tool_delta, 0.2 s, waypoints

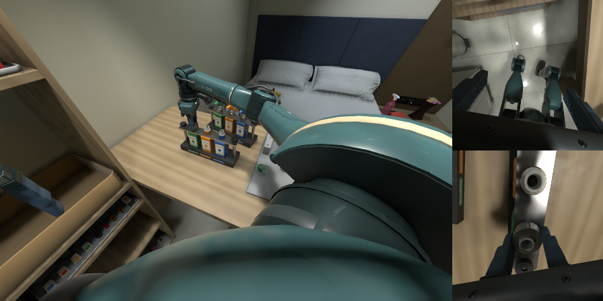R -146 396 560, -1 100 -2, -12 -2 -99, 36. L -295 214 55, 0 100 0, 71 0 71, 110. Base. Head -45 45. Camera 545, 0 71 71, 100 0 0

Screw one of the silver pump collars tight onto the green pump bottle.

R501500503499501503511 L501500501 B500500500 E501500
